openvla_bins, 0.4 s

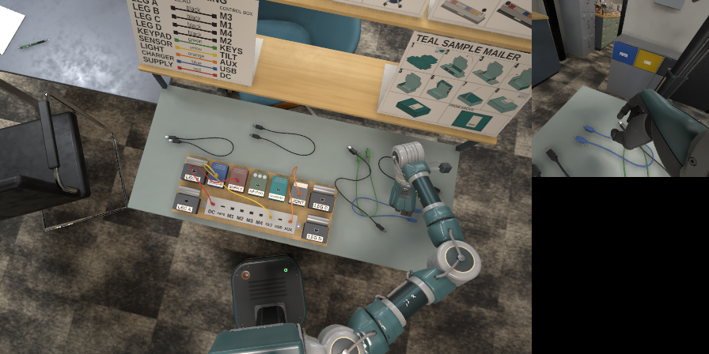R 476 95 1117, 39 30 87, -23 95 -22, 11, tips 15 29 124, 15 65 125, 7 44 74, -10 40 66, -22 39 60. Base. Camera 2155, -1 -16 -99

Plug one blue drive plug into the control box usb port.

161 136 188 117 181 92 29 128 128 128 128 128 128 128 128 128 128 128 128 128 128 128 128 128 128
